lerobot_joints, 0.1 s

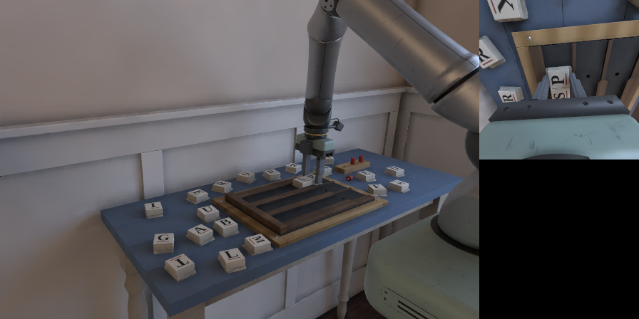R joints -16 47 -38 106 42 42 44, 533 -107 836, 0 0 -100, -100 -1 0, 39. Torso joints 522. Base. Camera -154 639 1212, 78 -55 -31, -57 -82 1
{"j1.pos": -16.4, "j2.pos": 47.1, "j3.pos": -37.9, "j4.pos": 106.1, "j5.pos": 42.2, "j6.pos": 42.0, "j7.pos": 43.8, "grip.pos": 35, "t1.pos": 522.3, "forward.pos": 0.0, "left.pos": 0.0, "turn_left.pos": 0.0}

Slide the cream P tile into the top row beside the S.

{"j1.pos": -20.1, "j2.pos": 46.9, "j3.pos": -38.5, "j4.pos": 107.2, "j5.pos": 43.2, "j6.pos": 41.8, "j7.pos": 45.9, "grip.pos": 27, "t1.pos": 521.4, "forward.pos": -0.1, "left.pos": 0.1, "turn_left.pos": 0.0}
